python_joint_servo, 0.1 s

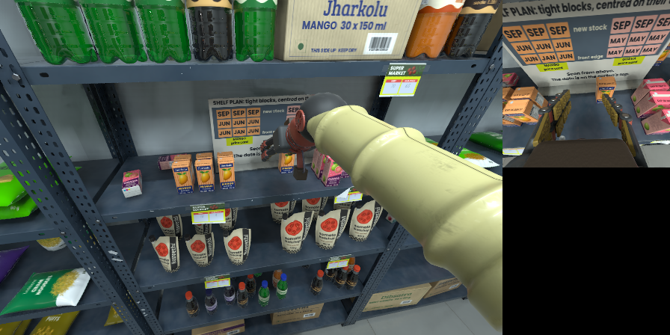R joints -1 -24 16 98 -1 39 2, 577 4 113, 78 0 -63, -2 -100 -2, 68. Torso joints 34. Base. Head -10 32. Camera 61 176 397, 83 -15 -53, -17 -98 0
arm.servo_j([-0.009, -0.427, 0.281, 1.714, -0.016, 0.679, 0.042])
arm.gripper.move(0.068)
torso.move(0.034)
base.move(0.000, 0.000, 0.000)
head.move(-0.174, 0.559)

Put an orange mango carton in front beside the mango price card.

arm.servo_j([0.050, -0.414, 0.287, 1.708, 0.040, 0.654, -0.035])
head.move(-0.176, 0.561)
